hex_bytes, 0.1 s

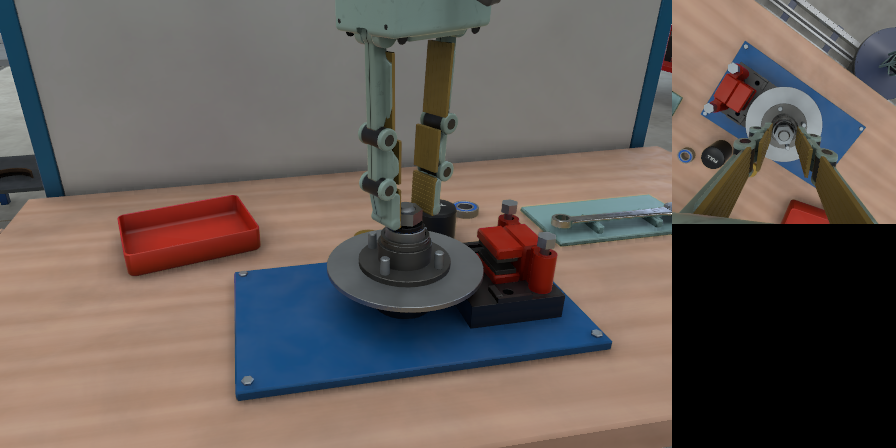R 67 229 525, 0 100 0, -81 0 -59, 42. Camera 372, -1 44 90, 100 3 0

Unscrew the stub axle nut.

8068008038008019F8C24
